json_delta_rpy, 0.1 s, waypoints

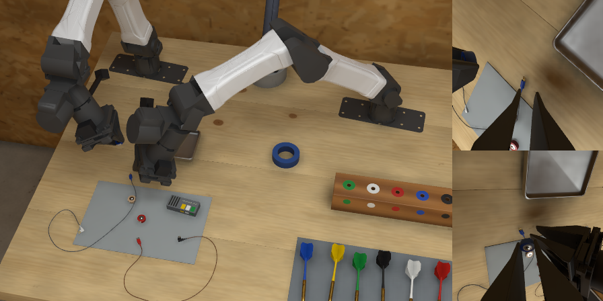R 373 -239 89, 5 42 -91, -36 85 38, 17. L 392 -187 33, 22 -44 -87, -43 76 -49, 18. Camera 1205 297 1172, -61 -21 -76, -29 96 -3

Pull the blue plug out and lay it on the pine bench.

{"right": {"position": {"x": -28.4, "y": 26.2, "z": -7.9}, "rotation": {"roll": -6.2, "pitch": -4.2, "yaw": 1.0}, "grip": 0.09}, "left": {"position": {"x": -11.4, "y": 40.5, "z": 46.1}, "rotation": {"roll": -2.1, "pitch": -1.7, "yaw": 0.1}}}
